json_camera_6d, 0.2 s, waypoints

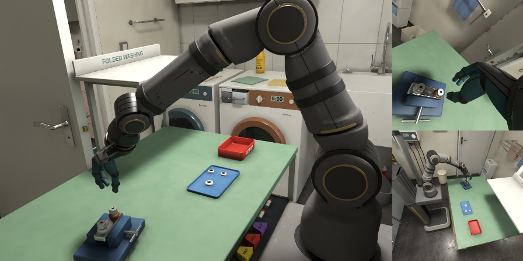R -200 127 719, 6 93 36, -78 -18 60, 27, tips 12 20 105, 20 59 105, 5 59 105. Base. Camera 512, -6 -93 -36
{"arm": {"position": [-0.200, 0.127, 0.719], "rotation": [-0.628, 0.320, -0.709, -0.776, -0.185, 0.604], "gripper": 0.027, "thumb": [0.012, 0.020, 0.105], "index": [0.020, 0.059, 0.105], "middle": [0.005, 0.059, 0.105]}, "base": [0.000, 0.000, 0.000]}

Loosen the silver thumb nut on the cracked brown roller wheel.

{"arm": {"position": [-0.202, 0.131, 0.716], "rotation": [-0.631, 0.319, -0.707, -0.773, -0.185, 0.607], "gripper": 0.027, "thumb": [0.013, 0.019, 0.105], "index": [0.020, 0.059, 0.105], "middle": [0.005, 0.059, 0.105]}, "base": [0.000, 0.000, 0.000]}
